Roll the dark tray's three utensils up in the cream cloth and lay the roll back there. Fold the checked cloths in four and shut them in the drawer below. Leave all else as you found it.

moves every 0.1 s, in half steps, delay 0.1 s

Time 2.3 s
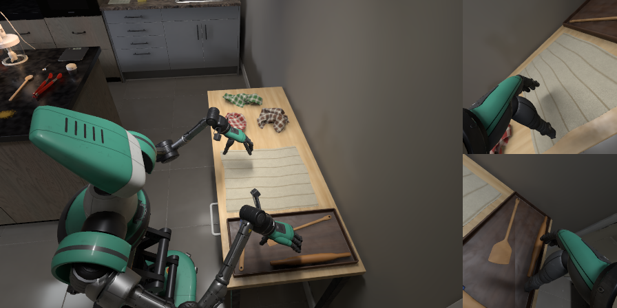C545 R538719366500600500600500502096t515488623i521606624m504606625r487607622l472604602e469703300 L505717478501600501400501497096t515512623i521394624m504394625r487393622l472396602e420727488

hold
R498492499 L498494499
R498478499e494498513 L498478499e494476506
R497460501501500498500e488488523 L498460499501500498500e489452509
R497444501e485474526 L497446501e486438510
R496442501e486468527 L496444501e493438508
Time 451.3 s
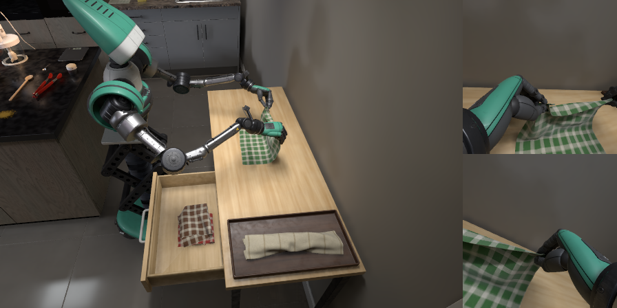C545 R553708491540589521591458503000t514543624i517554626m504552626r487547621l472549609e442688433 L546708554524560424403510477000t515462624i523450626m503452625r487453622l472451610e429698596

hold
L500500500
hold
R500500500
hold
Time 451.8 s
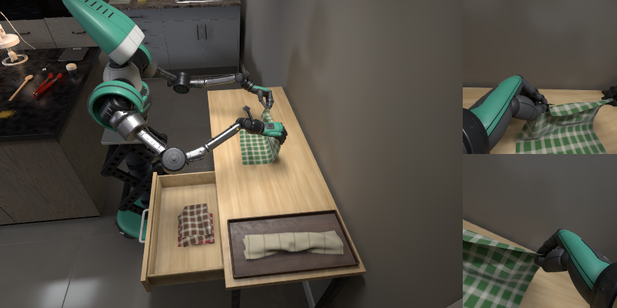C545 R554709491541589520591458502000t514543624i517554626m504552626r487547621l472549609e442688433 L547709554524560424403510477000t515462624i523450626m503452625r487453622l472451610e429698595

hold
R494500500 L496500500504504498500
R486500499500500498500 L492502500506510496500
R478502499498502496500 L488504499510516495500
R474504499498502494500e481506481 L486506499512520495500
R472506497498504494500 L484506497514522493500
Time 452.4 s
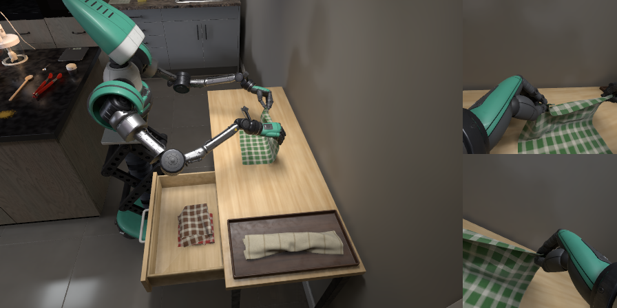C545 R551709491542589519590457502000t514543624i517554626m504552626r487547621l472549609e440689432 L546709554521563425402513484000t515462624i523450626m503452625r487453622l472451610e429698596

R470508498498504494500 L484508497514524493500
R470508498498502494500 L482508497514524493500
R470508500498502494500 L482506499514522493500
R470508500498504494500 L482508497512522493500
R470508500498504494500 L482508497512522491500
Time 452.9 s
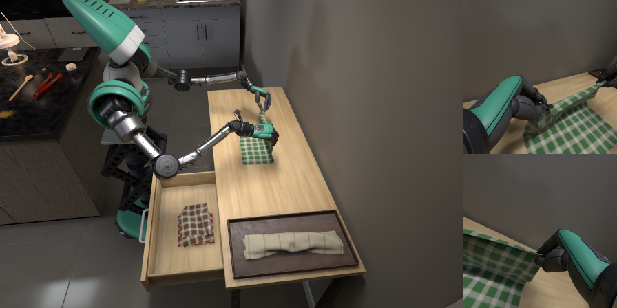C545 R544711491547587517588452501000t514543624i517554626m504552626r487547621l472549609e435691428 L541712553510571430402519506000t515462624i523450626m503452625r487453622l472451610e430696598

R472508497498504494500 L480510497511522489500
R472510497498504492500 L478510497511522489500
R470512498498504492500 L478512497511522489500
R470514500498504494500 L478510497511520489500
R470512500496504494500 L476512497511520489500
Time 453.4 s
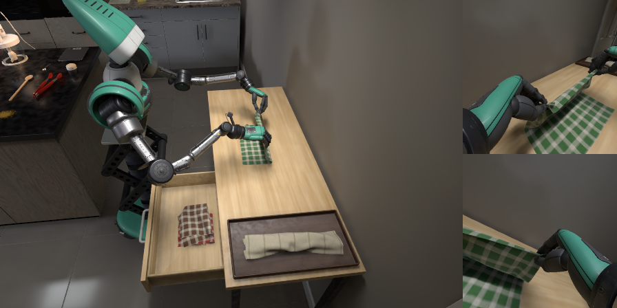C545 R537713490553584513584446498000t514543624i517554626m504552626r487547621l472549609e429695425 L536715552503578437407526527000t515462624i523450626m503452625r487453622l472451610e430695598

R472514497496504494500 L476512495511522487500
R472514497498504494500 L478512495511522487500
R474514499498504494500e482506491 L480512495509522488500
R474516499496504494500 L480512495509522488500
R476516497496504494500 L478514497509520486500
